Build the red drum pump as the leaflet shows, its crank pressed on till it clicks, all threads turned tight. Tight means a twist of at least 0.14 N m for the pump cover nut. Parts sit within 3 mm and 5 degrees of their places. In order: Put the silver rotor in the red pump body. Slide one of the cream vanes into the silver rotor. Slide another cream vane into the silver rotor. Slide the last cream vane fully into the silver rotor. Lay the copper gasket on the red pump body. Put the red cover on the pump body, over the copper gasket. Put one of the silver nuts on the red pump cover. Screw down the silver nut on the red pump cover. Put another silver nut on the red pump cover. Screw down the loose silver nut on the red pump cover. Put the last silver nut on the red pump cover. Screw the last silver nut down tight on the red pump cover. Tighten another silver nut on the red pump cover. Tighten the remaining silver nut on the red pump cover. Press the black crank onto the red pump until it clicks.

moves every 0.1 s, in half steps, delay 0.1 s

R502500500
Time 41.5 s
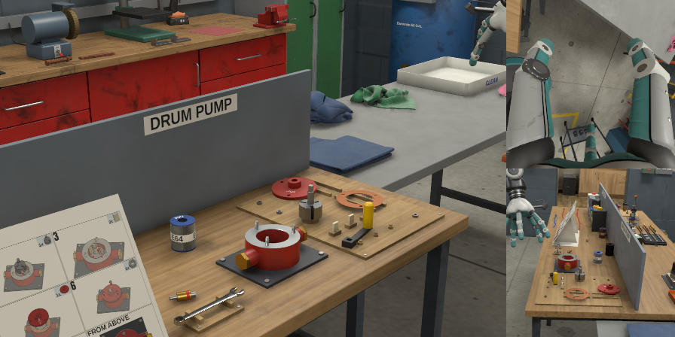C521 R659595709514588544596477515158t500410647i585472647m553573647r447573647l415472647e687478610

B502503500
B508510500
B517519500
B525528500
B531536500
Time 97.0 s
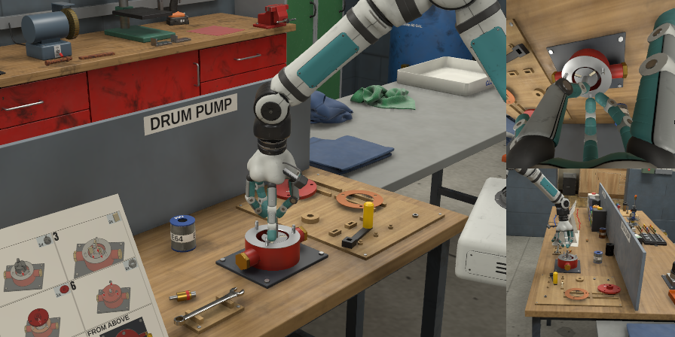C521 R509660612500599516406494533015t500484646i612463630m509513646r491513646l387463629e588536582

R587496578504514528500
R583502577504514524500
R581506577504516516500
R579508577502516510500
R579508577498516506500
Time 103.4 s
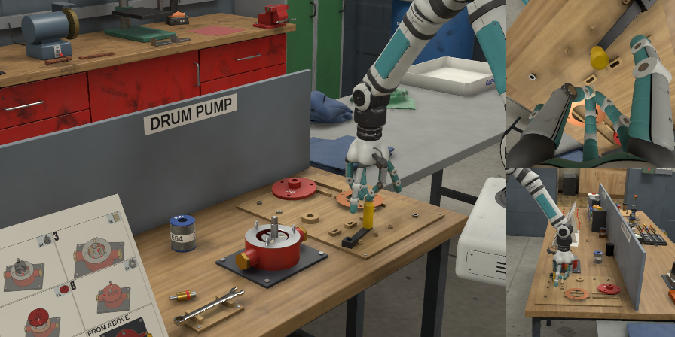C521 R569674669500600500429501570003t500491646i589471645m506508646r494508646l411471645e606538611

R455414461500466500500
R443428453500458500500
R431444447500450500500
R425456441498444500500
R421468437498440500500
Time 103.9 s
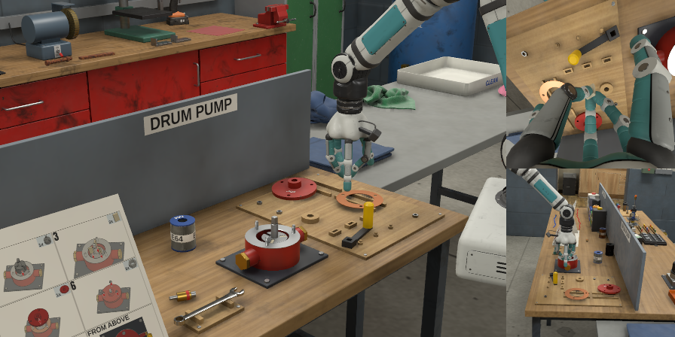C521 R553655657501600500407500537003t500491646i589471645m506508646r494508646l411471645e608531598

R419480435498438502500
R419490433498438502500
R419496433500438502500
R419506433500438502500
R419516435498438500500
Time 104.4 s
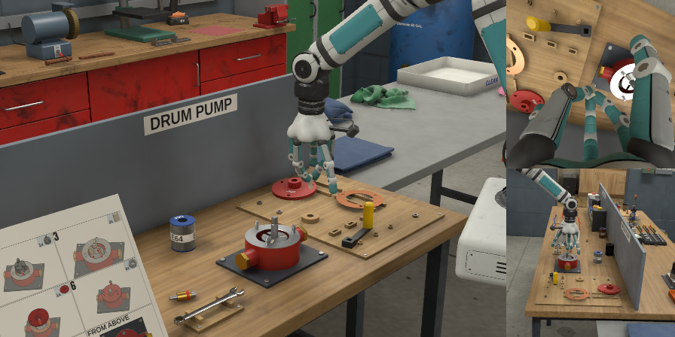C521 R529651639500600500402500479003t500491646i589471645m506508646r494508646l411471645e601532592

R421526439498440500500
R429536443500446502500
R443542453500456502500
R457542465500466502500
R476536478498478502500
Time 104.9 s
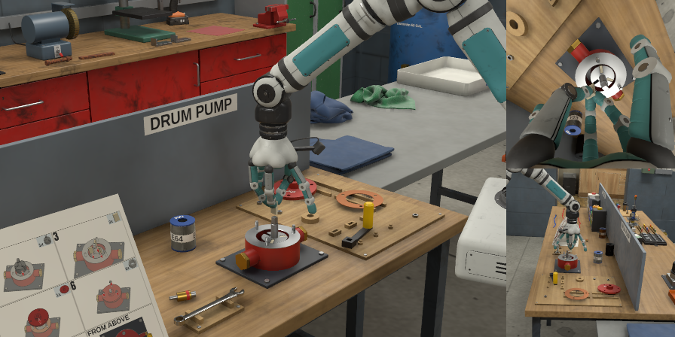C521 R509661624501600500425501434003t500491646i589471645m506508646r494508646l411471645e587538591

R488524490498490502500
R498510498
R502502500
hold
hold
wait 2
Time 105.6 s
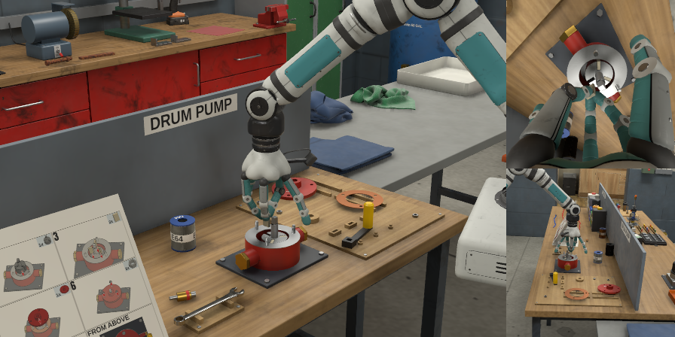C521 R506665621500600500430500429003t500491646i589471645m506508646r494508646l411471645e582542591

R504498504
hold
hold
hold
R502508500500498500500
R502518500
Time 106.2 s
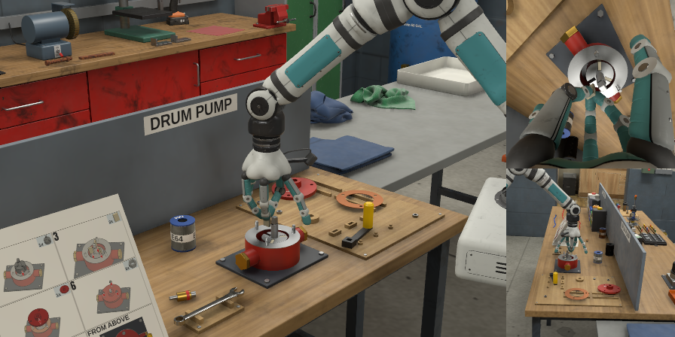C521 R507666622500600500430500428003t500491646i589471645m506508646r494508646l411471645e582542591

R502520500
R502514502
R504510502
R504508500
R502504500
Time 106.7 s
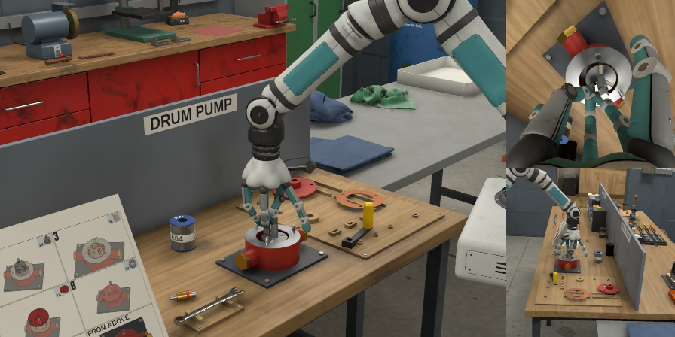C521 R507670622500600500431500428003t500491646i589471645m506508646r494508646l411471645e580544592

R502502500t500515490m490490491r508489492
hold
hold
hold
R502504502498500498500
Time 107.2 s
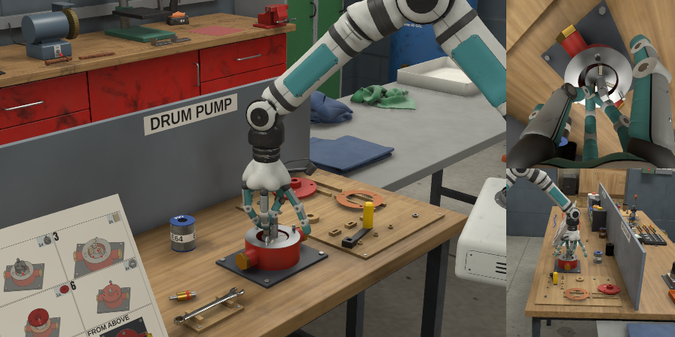C521 R507671622500600500431500428003t500492646i589471645m506508646r494508646l411471645e580544592

R502510502496500496500
R502512502494500494500
R502512502494500494500
R502508500496500496500
R502502500498500498500
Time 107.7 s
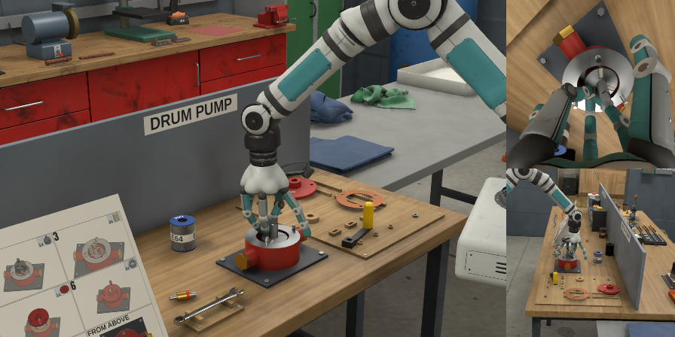C521 R507674622505600495431500428003t500492646i589471645m506508646r494508646l411471645e577547594

R504500500
hold
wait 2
Rt500508495m495495496r505494496
Rt500499500m500499500r500499500
Rm500501500r500501500
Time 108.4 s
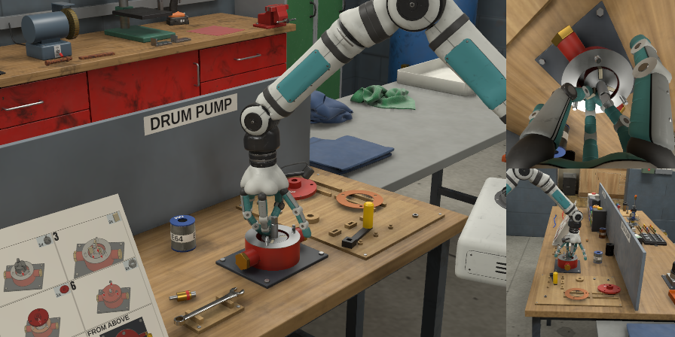C521 R507675622505600495431500428003t500491646i589471645m506509646r494508646l411471645e576547594

Rm500501500r500501500
Rt500500499m500501499r499501499
Rm500501499
Rt500496499m502502499r498503499
hold
